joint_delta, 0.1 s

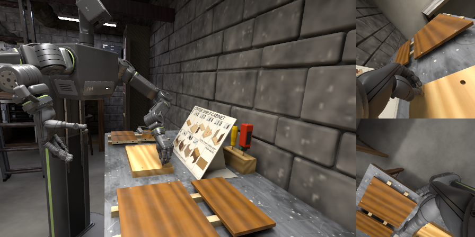R joints 114 113 -121 130 -96 62 -14, 379 -382 230, 77 48 -42, -36 -22 -91, 81, tips 13 -10 103, 18 89 104, 3 90 105, -11 90 102, -24 88 86. L joints 53 28 -90 103 19 -57 62, 469 -8 55, 5 -2 -100, -87 49 -5, 0, tips 14 -36 103, 20 -47 106, 5 -47 104, -8 -35 49, -18 -34 44. Torso joints 780. Base. Camera 803 -757 406, -34 92 -19, 93 35 5

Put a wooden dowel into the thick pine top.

L499500500499499501500517t499512502i501491500m500491501r500502504l500501504 B500500500
